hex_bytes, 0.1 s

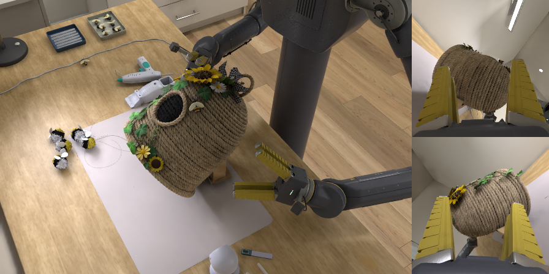R -59 889 1023, -30 -27 -92, -38 92 -14, 110. L 98 891 690, -93 -34 12, 36 -91 19, 110. Camera 1089, 0 75 67, 100 0 0

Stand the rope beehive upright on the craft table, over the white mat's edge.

80781881C80080080000280B7E281D800800800002
